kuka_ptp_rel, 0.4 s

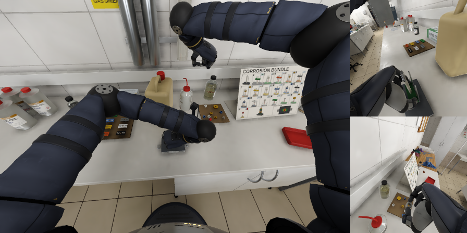R joints 120 12 -110 71 -98 105 -37, 647 -135 330, 37 2 -93, 5 -100 0, 5, tips 17 32 106, 18 60 108, 6 44 65, -10 42 58, -22 41 53. L joints 90 -3 -107 100 -102 115 22, 439 4 78, 39 1 -92, 3 -100 0, 26, tips 16 -18 124, 15 -73 125, 6 -44 65, -10 -42 58, -21 -41 53. Torso joints 678. Base. Camera 130 -2 559, 68 -2 -73, -3 -100 0

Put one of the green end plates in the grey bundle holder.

R: PTP_REL {A1 -0.02, A2 0.04, A3 -0.02, A4 0.18, A5 0.00, A6 -0.02, A7 0.17}
R: GRIP(1.3)
L: PTP_REL {A1 -4.32, A2 -0.04, A3 -0.41, A4 -1.59, A5 -4.16, A6 0.54, A7 -0.43}
L: GRIP(10.4)
SET_torso({t1 0.9})
